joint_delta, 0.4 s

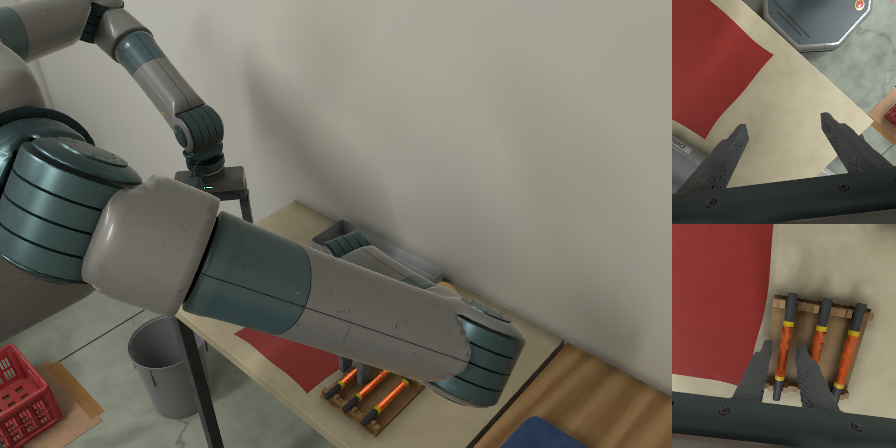R joints 52 38 -92 108 53 -76 72, 464 -170 29, 0 0 -100, 6 -100 0, 32. L joints 86 37 -122 124 -114 64 144, 443 174 148, 0 0 -100, -77 64 0, 99. Torso joints 896. Base. Camera -64 -754 916, 54 61 -58, 72 -69 -6

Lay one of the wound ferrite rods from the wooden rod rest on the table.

R506502500506506495495475 B500500500
